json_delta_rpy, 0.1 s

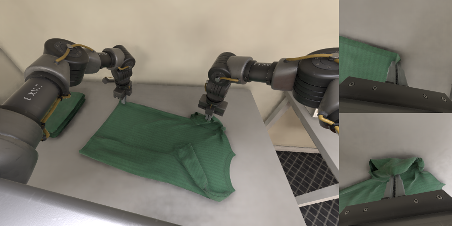R 594 -76 77, 9 -2 -100, -29 -96 0, 3. L 650 392 35, 2 20 -98, 100 -9 0, 3. Base. Head 12 50. Camera 126 16 633, 63 13 -77, 21 -98 0

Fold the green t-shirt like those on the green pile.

{"right": {"position": {"x": 5.0, "y": 1.0, "z": 6.2}, "rotation": {"roll": -0.3, "pitch": -1.1, "yaw": 0.5}}, "left": {"position": {"x": -0.1, "y": 1.0, "z": -0.2}, "grip": 0.01}}
